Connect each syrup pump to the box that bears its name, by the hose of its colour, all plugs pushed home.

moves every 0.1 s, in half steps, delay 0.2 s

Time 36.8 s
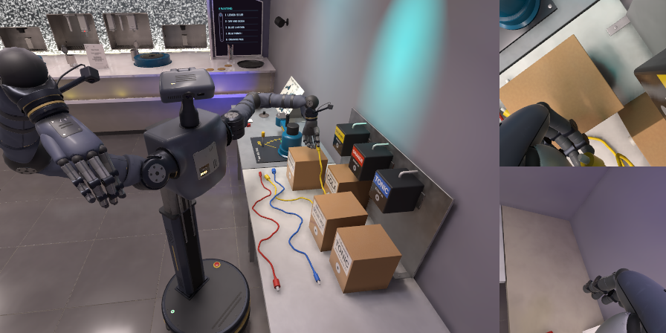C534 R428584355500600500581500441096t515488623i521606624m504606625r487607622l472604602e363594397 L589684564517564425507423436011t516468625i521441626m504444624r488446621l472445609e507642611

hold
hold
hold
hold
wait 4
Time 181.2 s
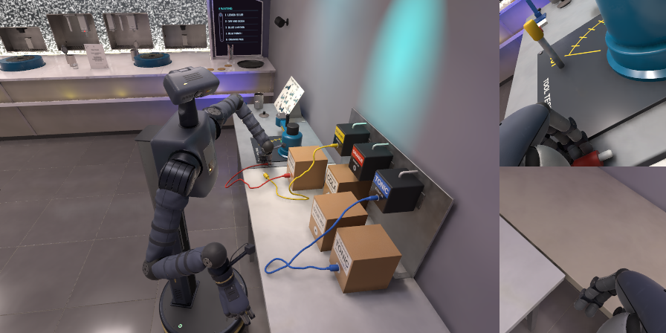C534 R496718370517595526539518409044t515517624i524576625m506576625r490540566l478539559e418715406 L533753628512599503517501402020t515472624i521438626m504436624r488436621l472435609e482649626

L502510496i500506499m500502501r500504500l500506500
Li500502499m500503501r500504500l500506500
Lr500504500l500505500
Lr500505500
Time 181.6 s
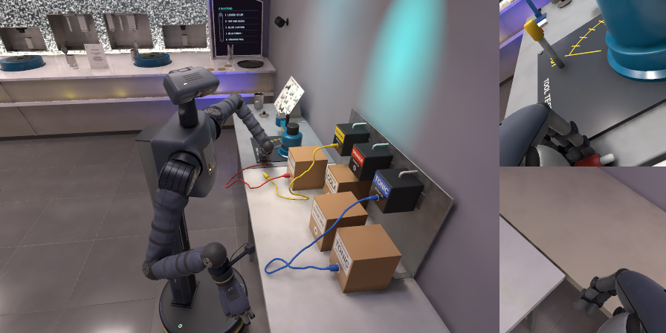C534 R496718370517595526539518409044t515517624i524576625m506576625r490540566l478539559e418715406 L533753628513599503517501402017t515473624i521443626m504439624r488441621l472442609e482649626

Lt501494499i500503499m500498501l500499500
Lt501486497i500507498m500499501r500501500
Lt502478493i499511496m500502499r500502499
Lt502477492i499512495m500503499
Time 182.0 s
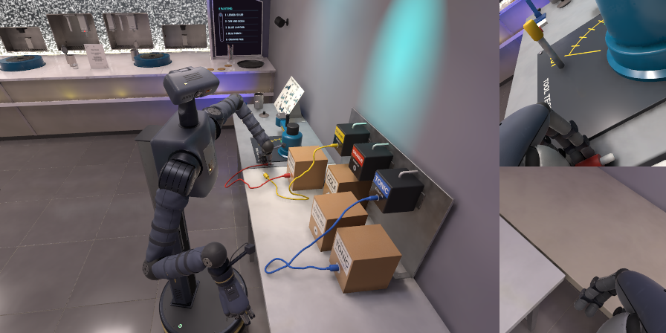C534 R496718370517595526539518409044t515517624i524576625m506576625r490540566l478539559e418715406 L533753628512599503517501401016t515473625i521443625m504441624r488445622l472447609e482649626

L500508497t502477492i499513495m500504499
L500506497t502478493
L501504499
Lt501479493
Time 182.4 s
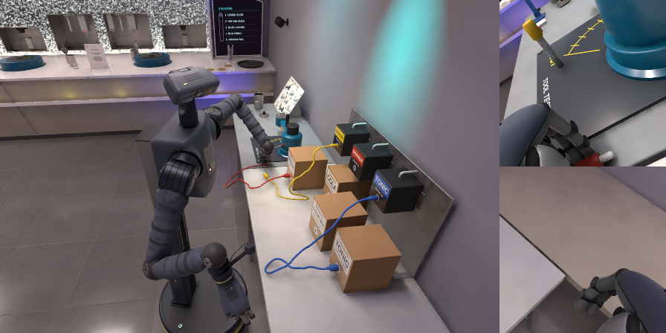C534 R496718370517595526539518409044t515517624i524576625m506576625r490540566l478539559e418715406 L533754628512599503517501401013t515470624i521444625m504441623r487444621l472445610e482649626

L501502499
hold
L501500499
hold
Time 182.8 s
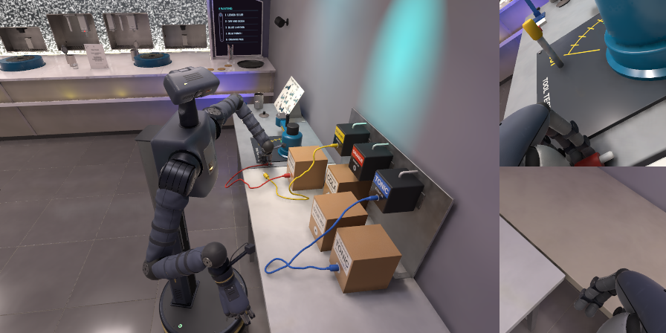C534 R496718370517595526539518409044t515517624i524576625m506576625r490540566l478539559e418715406 L533753628512599503517500401013t515470624i522444626m504441624r487444621l472445610e482649626

L500498500t501482494i499512495m500503499
Lt500485496i499510497m500502500
hold
Li498510496
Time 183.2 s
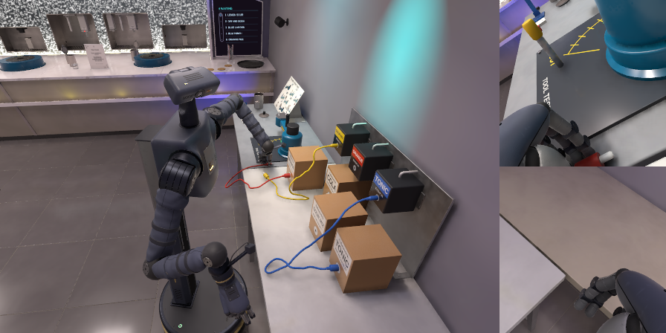C534 R496718370517595526539518409044t515517624i524576625m506576625r490540566l478539559e418715406 L533753628512599502517500401013t515470624i522444626m504441624r487444622l472445610e481649626

Lt500488497i499508497m500502499
Lt500496499i500502499m500501500r500501500
Lt501500500i501499500m500499500r500499500l500499500
Lt500502500i501497500m500497500r500498500l500497500
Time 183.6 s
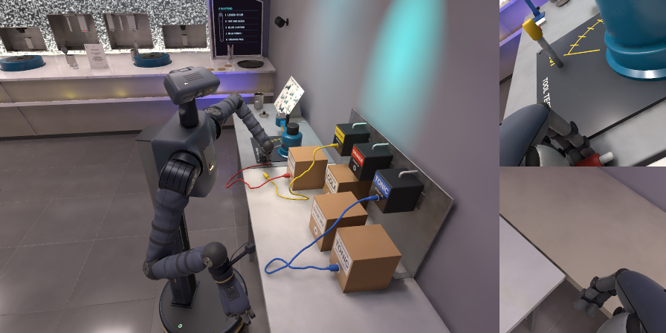C534 R496718370517595526539518409044t515517624i524576625m506576625r490540566l478539559e418715406 L533753628513599502517500401014t515471624i521444626m504441624r487444622l472445610e481648626

Lr500497500
hold
Lt500493500i499506500m500503501r500506500l500505500
Lt500492500r500506500
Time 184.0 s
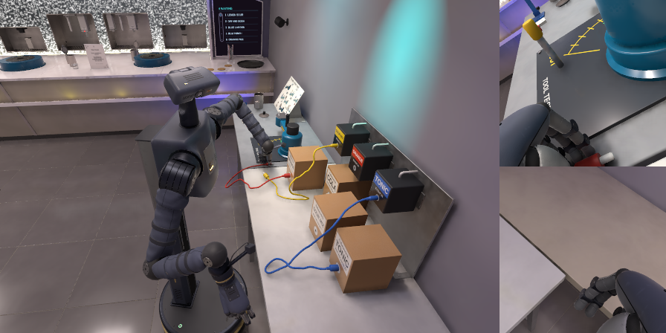C534 R496718370517595526539518409044t515517624i524576625m506576625r490540566l478539559e418715406 L533753628513599502517500401018t515473625i522441626m504439624r487442622l472442610e481648626

Lt500495500i499507500m500504501r501507499
L500500497t500498499i499502499m500505500r501500499
Lt501487497i499508497m500502499r501504499
Lt502478493i499511495m500502498r500503499
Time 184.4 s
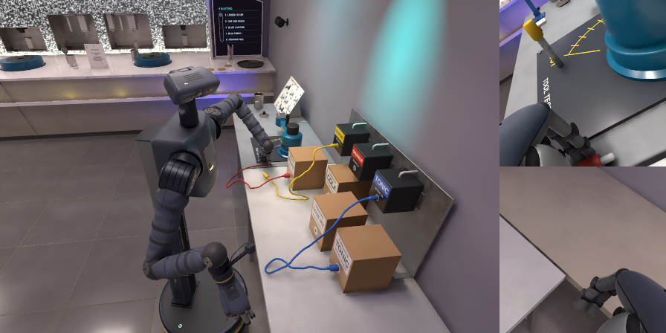C534 R496718370517595526539518409044t515517624i524576625m506576625r490540566l478539559e418715406 L533753628513599502517500401015t515472626i522443627m504441626r487444623l472447610e481648626

Lt503471490i499514494m500503497r500503499
Lt502473491m500504498r500504498
Li499516494r501505498
Lm501505498
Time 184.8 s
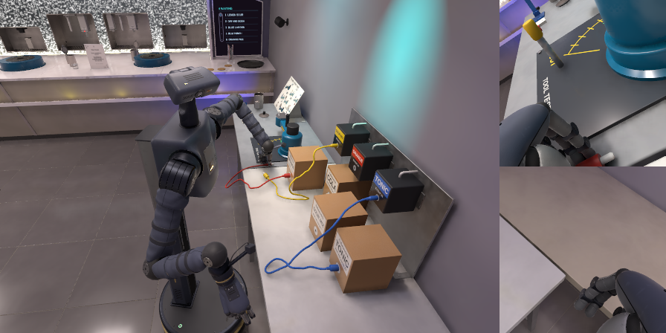C534 R496718370517595526539518409044t515517624i524576625m506576625r490540566l478539559e418715406 L533753627513599502517500401013t515471625i521444626m504442625r487445623l472447610e481648626

Lr501504498
hold
L500498500497500497500
L500496500496500496500
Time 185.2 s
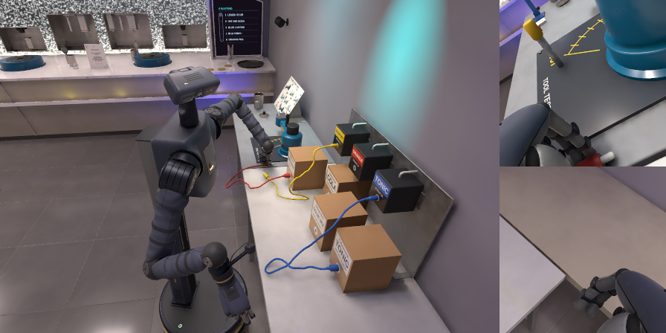C534 R496718370517595526539518409044t515517624i524576625m506576625r490540566l478539559e418715406 L533753628513599502517500401013t515470625i523444627m504442625r487445622l472447610e481648626

L500492500493500493500
L499486499489500488500
L496482496483502483500
L493478495479502479500
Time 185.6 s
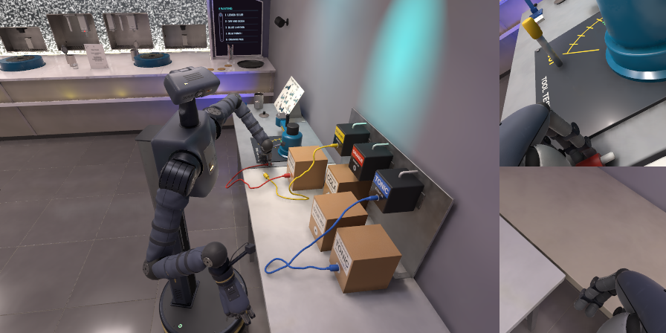C534 R496718370517595526539518409044t515517624i524576625m506576625r490540566l478539559e418715406 L533752627516599499517497402013t515470625i523444627m505442625r487445622l472447610e479647627

L493472493472504474500
L492466488466506471500
Re500498500 L493464483464506471500e410478504
L493462477462508469500
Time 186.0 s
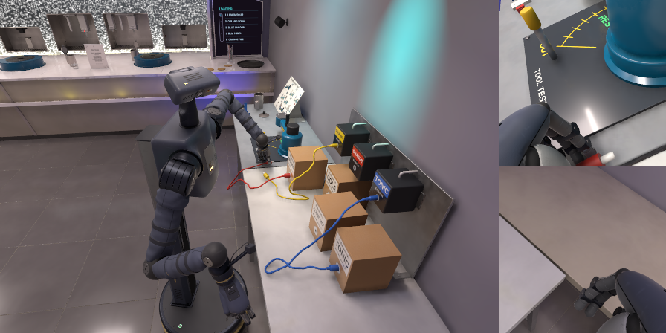C534 R496718370517595526539518409044t515517624i524576625m506576625r490540566l478539559e418715406 L533747626531594483513478403013t515470625i523444627m505442625r487445622l472447610e467643629

L495460470461512471500
L494456463463514474500
L502448448469518477500
L508442434473520481500
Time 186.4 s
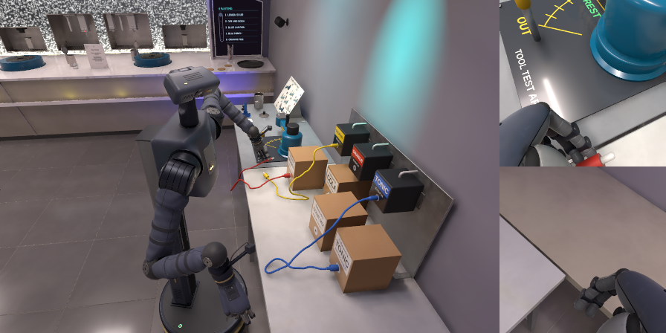C534 R496718370517595526539518409044t515517624i524576625m506576625r490540566l478539559e418715406 L532738620548576457499451413013t515470625i523444627m505442625r487444622l472447609e449638629

L515440423479520489500
L519444416488518495500
L521446415493518501500
L522448414494518502500
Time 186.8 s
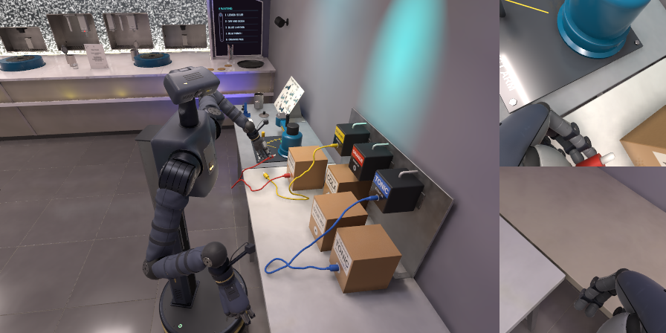C534 R496718371517595526539518409044t515517624i524576625m506576625r490540566l478539559e418715406 L534725605550559436480436426013t515470625i523444626m505442625r487444622l472447610e443632628

L521448412496518501500
L524448412496518501500
L524450412494518502500e534520505
L524450412493518501500e537524505
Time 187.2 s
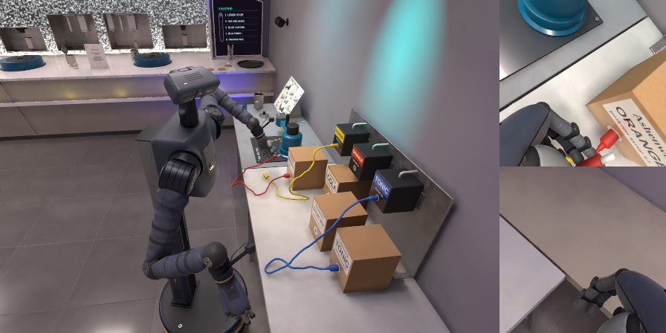C534 R496718370517595526539518409044t515517624i524576625m506576625r490540566l478539559e418715406 L538714586541556428471433431013t515470625i523444626m505442625r487444622l472447610e445632629

L527450412493516501500
L527452412493516501500
L528452411491516502500
L529452413491514502500
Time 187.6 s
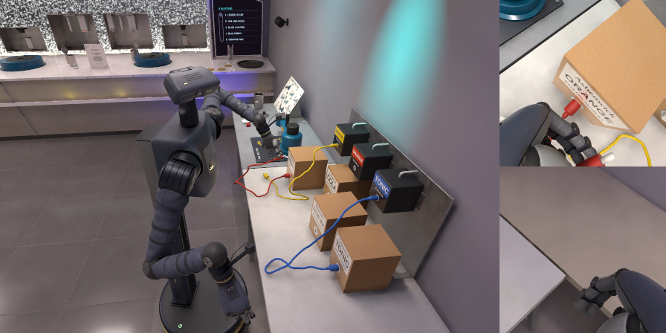C534 R496718371517595526539518409044t515517624i524576625m506576625r490540566l478539559e418715406 L543703567530553421463430439013t515470625i523444626m505442625r487444622l472447610e454636630

L535454413491512505500
L538456413491512505500
L544460413493508507500
L549464417492504509500
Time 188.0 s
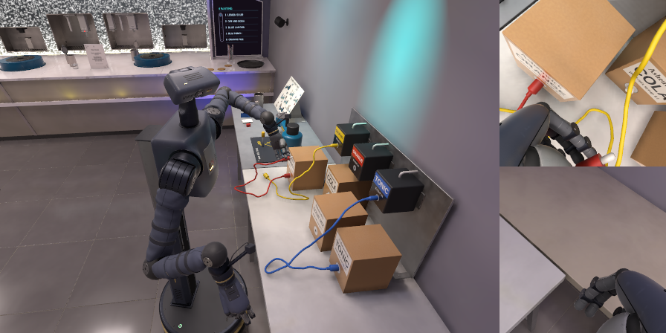C534 R496718370517595526539518409044t515517624i524576625m506576625r490540566l478539559e418715406 L549692548520549415459426447013t515470625i523444626m505442625r487444622l472447609e470641629

L557468420493500514500e609510454
L566474423493494517500e608506444
L575484431494486521500e601500440
L582494441497482524500
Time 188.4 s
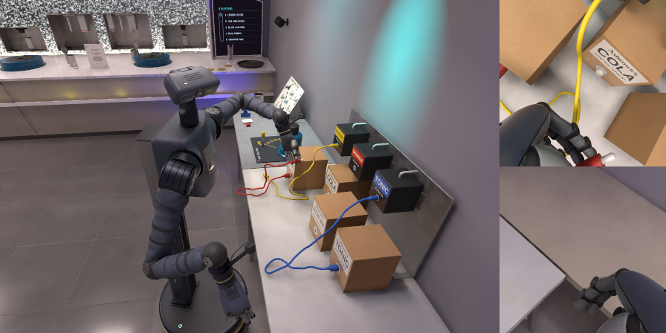C534 R496718370517595526539517409044t515517624i524576625m506576625r490540566l478539559e418715406 L560684529513546412463420453013t515470625i523444626m505442625r487444622l472447609e493645622

L591498452497478527500
L592506462495476528500
L581508474497480524500
L565508486499486520500
